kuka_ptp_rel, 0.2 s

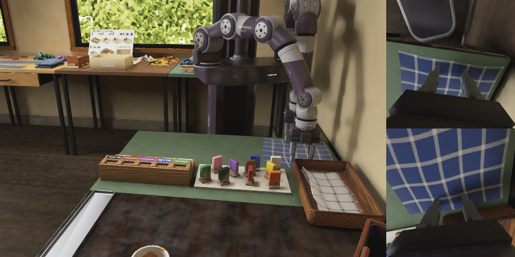R joints -27 68 11 66 0 34 50, 498 39 22, 0 0 -100, 39 92 0, 50. L joints -17 22 65 89 -4 4 -2, 317 112 22, -1 1 -100, 38 92 0, 50. Torso joints 674. Base. Camera 1401 -547 525, -91 20 -36, 21 98 0

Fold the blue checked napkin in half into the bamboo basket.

R: PTP_REL {A1 0.00, A2 2.90, A3 -3.16, A4 1.07, A5 0.00, A6 -0.82, A7 0.00}
L: PTP_REL {A1 -0.12, A2 0.84, A3 2.27, A4 -3.05, A5 0.00, A6 -0.07, A7 0.11}
SET_torso({t1 2.8})
